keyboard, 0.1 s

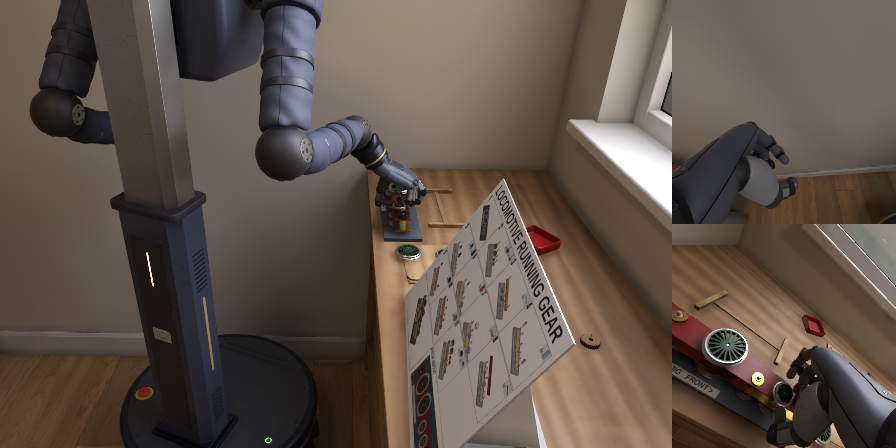R 154 603 1161, 3 100 1, 100 -3 -1, 25, tips 16 19 106, 16 75 108, 7 43 74, -10 41 65, -21 39 59. L -517 669 1418, 0 100 0, 38 0 -92, 10, tips 15 -29 124, 15 -64 126, 6 -44 74, -10 -40 66, -22 -39 59. Base. Camera 1418, 0 49 87, 100 -1 0

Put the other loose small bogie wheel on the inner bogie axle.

R> r3
